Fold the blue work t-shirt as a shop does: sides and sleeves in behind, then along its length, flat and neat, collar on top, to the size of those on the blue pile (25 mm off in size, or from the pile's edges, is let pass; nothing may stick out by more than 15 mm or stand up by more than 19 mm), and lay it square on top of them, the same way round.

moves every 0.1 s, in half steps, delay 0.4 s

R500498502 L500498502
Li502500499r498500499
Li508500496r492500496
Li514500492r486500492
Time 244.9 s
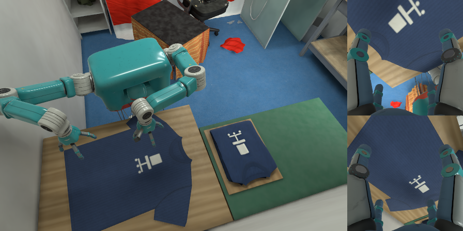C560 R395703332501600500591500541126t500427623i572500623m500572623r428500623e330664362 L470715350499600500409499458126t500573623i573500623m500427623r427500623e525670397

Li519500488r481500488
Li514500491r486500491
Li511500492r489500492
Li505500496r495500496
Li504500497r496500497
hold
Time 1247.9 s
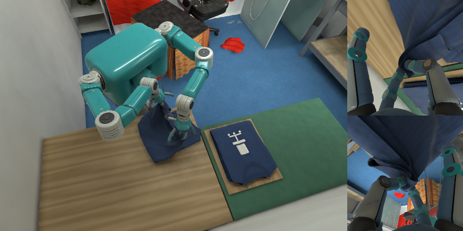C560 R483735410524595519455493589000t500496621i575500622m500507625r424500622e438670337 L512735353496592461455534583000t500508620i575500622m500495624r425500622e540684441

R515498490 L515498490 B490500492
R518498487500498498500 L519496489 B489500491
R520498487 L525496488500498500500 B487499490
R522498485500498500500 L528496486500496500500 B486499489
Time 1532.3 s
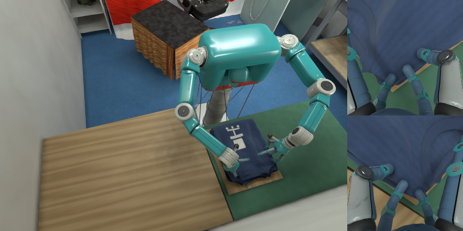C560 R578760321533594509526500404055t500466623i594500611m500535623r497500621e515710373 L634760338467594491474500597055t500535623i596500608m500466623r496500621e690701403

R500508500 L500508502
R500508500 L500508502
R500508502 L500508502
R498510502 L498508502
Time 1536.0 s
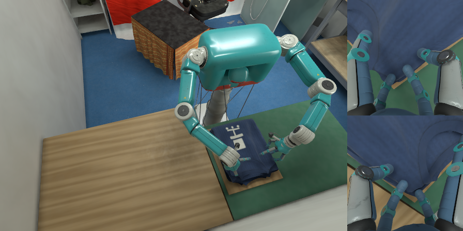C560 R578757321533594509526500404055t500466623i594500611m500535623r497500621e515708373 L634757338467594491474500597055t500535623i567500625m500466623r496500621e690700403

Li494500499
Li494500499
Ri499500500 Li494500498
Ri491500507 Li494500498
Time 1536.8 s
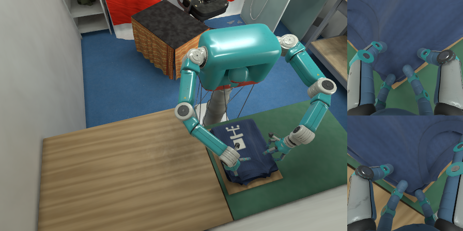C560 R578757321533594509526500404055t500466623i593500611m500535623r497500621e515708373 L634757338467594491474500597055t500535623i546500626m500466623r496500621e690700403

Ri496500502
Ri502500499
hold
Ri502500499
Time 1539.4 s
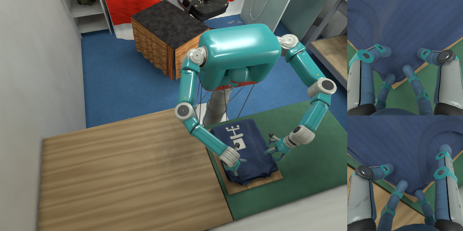C560 R578757321533594509526500404055t500466623i573500625m500535623r497500621e515708373 L634757338467594491474500597055t500535623i538500623m500466623r496500621e690700403

Ri506500497
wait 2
R503496510 L490494503
R507494519500500498500 L478492503498500502500
R509494531501500496500 L466492505499500506500
R512496539503500493500 L458494506499500506500
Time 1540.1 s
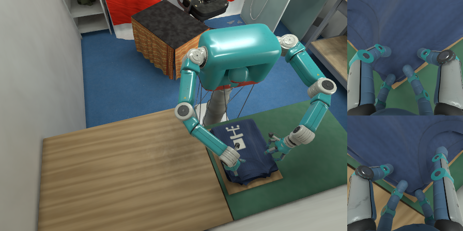C560 R578757321533594509526500404055t500466623i568500626m500535623r497500621e515708373 L634757338467594491474500597055t500535623i538500623m500466623r496500621e690700403

R512500541 L455498507
R512502541 L454502505
R511504535 L464504503
R508504525 L474502504
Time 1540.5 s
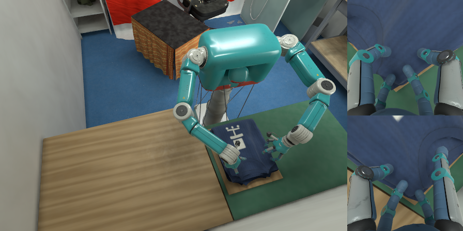C560 R580756325534593509526500404055t500466623i569500626m500535623r497500621e512710374 L630756338465593490474500597055t500535623i538500623m500466623r496500621e689700403

R504500514 L486500502
hold
hold
hold
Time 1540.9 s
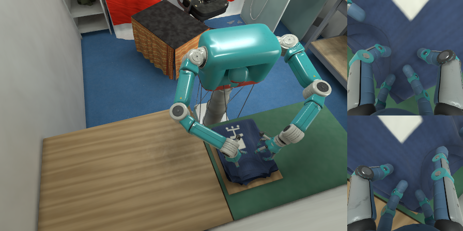C560 R582757333536593510526500404055t500466623i569500626m500535623r497500621e508712375 L620757339464593490474500597055t500535623i538500623m500466623r496500621e684701401

R500500502 L500500502
R500504502 L500504502
R500508502 L500508502
R500510500 L500508502
R500508500 L500508502
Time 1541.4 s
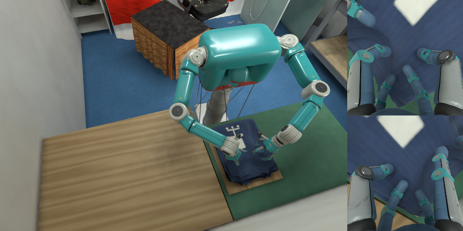C560 R583757335536593510526500404055t500466623i569500626m500535623r497500621e508713375 L619757339464593490474500597055t500535623i538500623m500466623r496500621e682701401

R498508502 L500508502
R498508502 L498508502
R500508502 L498508502
R500508502 L500508502
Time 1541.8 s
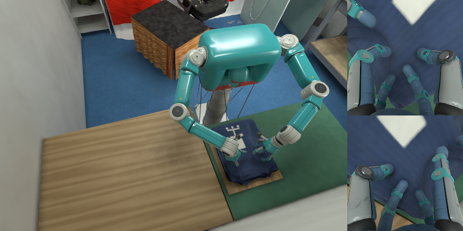C560 R583760334536593510526500404055t500466623i569500626m500535623r497500621e508714376 L619760339464593490474500597055t500535623i538500623m500466623r496500621e682703401

R500508502 L500508502498498500500
R500508502 L500508502
R498508502 L500508502
R498508502 L500508500
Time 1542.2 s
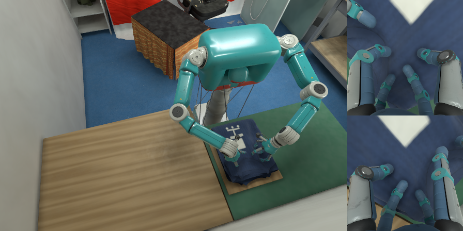C560 R583762335536593510526500404055t500466623i569500626m500535623r497500621e508715376 L619762339464593490474500597055t500535623i538500623m500466623r496500621e682704401

R500510500 L500508500
R500510502 L500510502
R500510502 L500512502
R500498500 L500496500
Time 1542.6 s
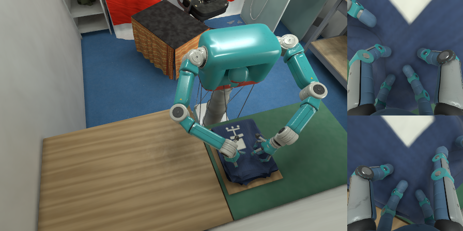C560 R583764335536593510526500404055t500466623i569500626m500535623r497500621e508716376 L619764339464593489473501596055t500535623i538500623m500466623r496500621e682705401

hold
hold
hold
hold
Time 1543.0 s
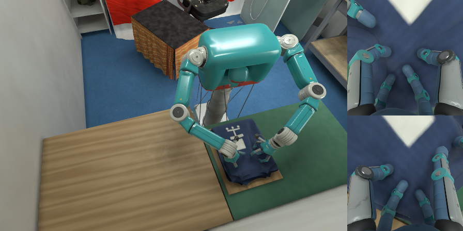C560 R583765335536593510526500403055t500466623i569500626m500535623r497500621e509717377 L619766339464593489473501596055t500534623i538500623m500466623r497500621e681706401

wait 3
R498500502 L500498502
R498500502498498500500
hold
R500498502 L500496502
R500490502 L500488502
R500482502 L500480500
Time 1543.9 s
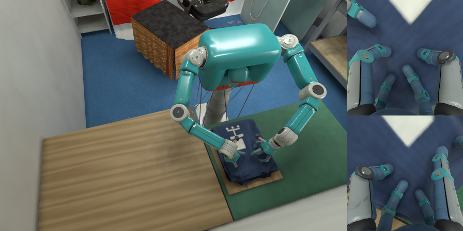C560 R583765335536593510526500404055t500466623i569500626m500534623r497500621e509717376 L619765339464593489473501596055t500535623i538500623m500466623r497500621e682706401

R498476502 L498476500
R498474502 L498474502
R500474502 L500474502
R500476500 L500476502
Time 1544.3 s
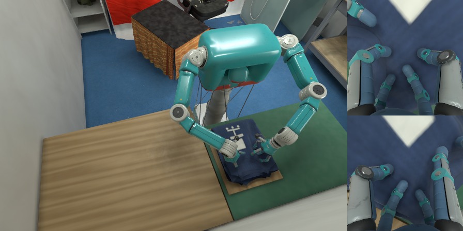C560 R583765335536593510527500404055t500466623i569500626m500535623r497500621e508716376 L619764339464593489473501596055t500535623i538500623m500466623r497500621e682706401

R500484500 L500484502
hold
hold
R499494508 L497496507
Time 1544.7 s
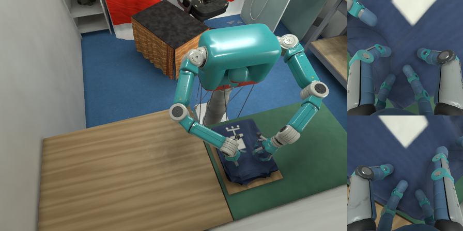C560 R583760335536593510527500404055t500466623i569500626m500535623r497500621e508714376 L619760339464593489473501596055t500535623i538500623m500466623r496500621e683703401

R496492517 L494492515
R493490531 L490490526
R492488542 L487490532
R493490546 L485492537
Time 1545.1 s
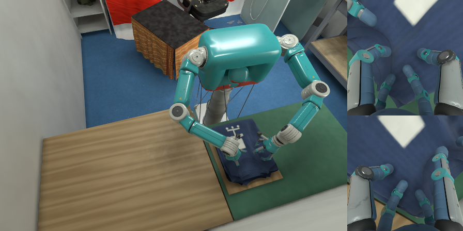C560 R583758335536593510527500404055t500466623i569500626m500535623r497500621e508713376 L619758339464593489473501596055t500535623i538500623m500466623r496500621e683702401

R493492550502502500500 L484494539
R491494550 L484496541502502500500
R491498550 L484498541
R491502548 L484502539
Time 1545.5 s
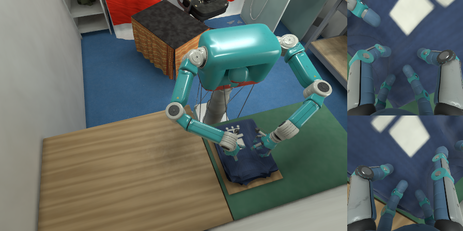C560 R581756342536593509527499404055t500466623i569500626m500535623r497500621e503714377 L616756344464593489473501596055t500535623i538500623m500466623r496500621e685702402

R492504544 L483504535
R495504533 L488502526
R495502521 L492500517
R498500510 L497500509
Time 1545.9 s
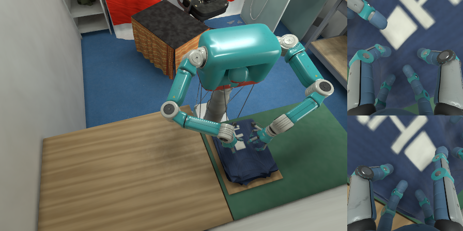C560 R580756352536593510526500403055t500466623i569500626m500535623r497500621e497715380 L613756353464593490474500597055t500535623i538500623m500466623r496500621e688702403

hold
hold
hold
R500500502 L500500502
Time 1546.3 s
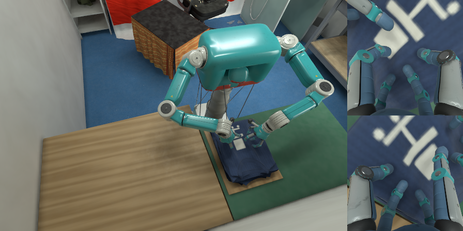C560 R579757358536593510526500403055t500466623i569500626m500535623r497500621e493716382 L610757358464593490474500597055t500535623i538500623m500466623r496500621e689703403

R500504502 L500504502
R498508502 L500508502
R498508500500498500500 L498508500
R500508500 L498508500
R500508502 L500508502
R501508504 L500508502498498500500e502502502
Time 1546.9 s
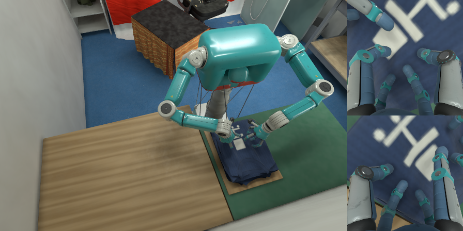C560 R579758358536593510526500403055t500466623i569500626m500535623r497500621e494717382 L610758358464593490474500597055t500535623i538500623m500466623r496500621e689703403

R500508502 L500508502e500502500
R500508502 L500506502e500502500
R498508502 L500508502e500504500
R498508502 L500508502
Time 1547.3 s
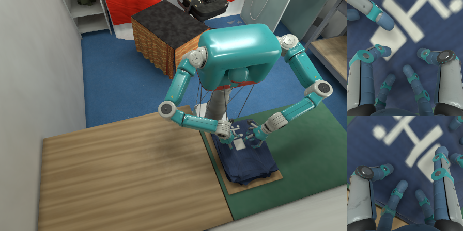C560 R579761358536593510527500404055t500466623i569500626m500535623r497500621e494718382 L610761357464593491474500597055t500535623i538500623m500466623r496500621e689705403

R500508502 L498508502
R500508502 L498508502
R498510502 L500510502
R498510502 L500510502
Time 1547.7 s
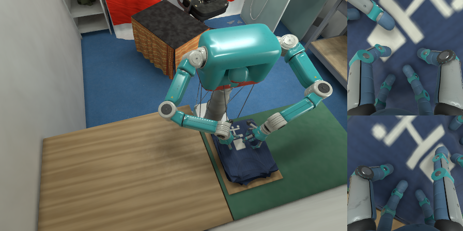C560 R579763358536593510527500404055t500466623i569500626m500535623r497500621e494719383 L610763358464593489473500596055t500535623i538500623m500466623r496500621e689705403

R500512502 L500512500
R500498500500500500500 L500498500
hold
L500500500500500500500
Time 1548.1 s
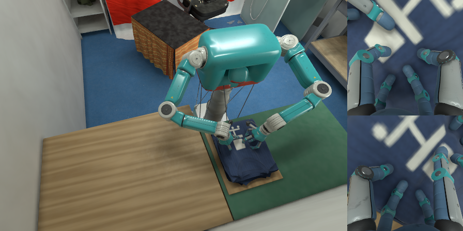C560 R579765358536593510527500404055t500466623i569500626m500535623r497500621e494720383 L610765358464593489473501596055t500534623i538500623m500466623r496500621e689706403

hold
L500500502
hold
hold
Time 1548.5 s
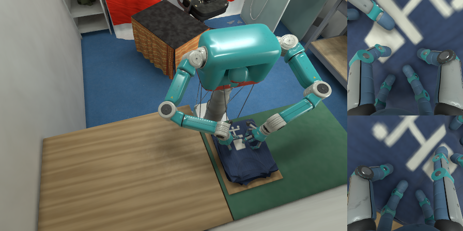C560 R579765358536593509527499404055t500466623i569500626m500535623r497500621e493720383 L610765357464593490473500596055t500535623i538500623m500466623r497500621e689706403

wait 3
R500498502 L500498502
R500490502 L500492502
R500482502 L500484502
R500478502 L500478500
R498476502 L500476500
R498474500m500499500 L498476502
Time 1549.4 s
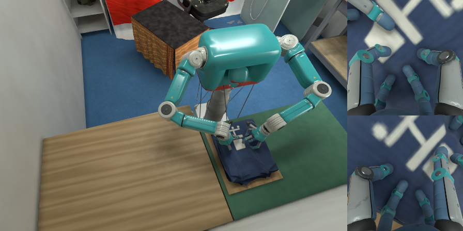C560 R579765358536593510527499404055t500466623i569500626m500535623r497500621e493720383 L610765358464593490473500596055t500534623i538500623m500466623r497500621e689706403

R500476500 L498476502
R500486502
R500494502 L500494502
hold
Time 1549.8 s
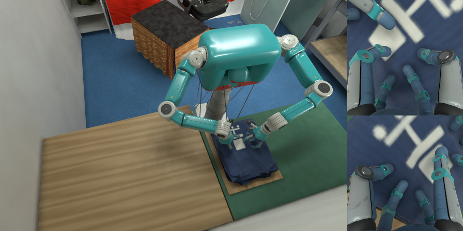C560 R578761358536593510527500404056t500466623i569500626m500535623r497500621e493719383 L610761357464593490473500596055t500535623i538500623m500466623r496500621e689704403

R499496504 L501496504
R499496508 L503494510
R498492512 L511492517500500498500
R497488521498500502500 L519490530501500496500
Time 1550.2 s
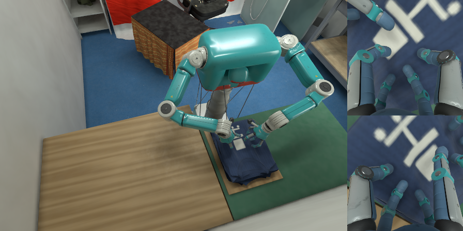C560 R579758358536593510527500404055t500466623i569500626m500534623r497500621e493717382 L610758358464593490473500596055t500535623i538500623m500466623r496500621e689703403

R496488529499500504500 L524488539
R497490533501500504500 L525488545501500496500
R497492535501502504500 L527492544
R495496535 L527496544
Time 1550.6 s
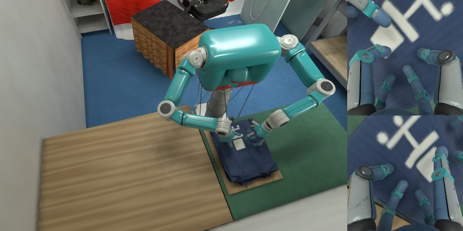C560 R578757360536593510527500404055t500466623i569500626m500534623r497500621e493717382 L612757360465593490473500596055t500535623i538500623m500466623r496500621e691702404

R495500533 L527500544
R495502531 L527502544
R496504529 L524504539
R499504522 L517502530
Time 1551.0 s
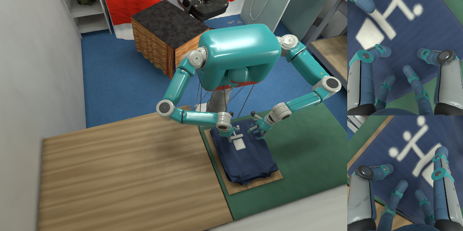C560 R577756368533594509526500403055t500466623i569500626m500534623r497500621e491716383 L618756371467594490473500596055t500535623i538500623m500466623r496500621e701701408

R498502512 L509500517
L503500508
R500498502
hold
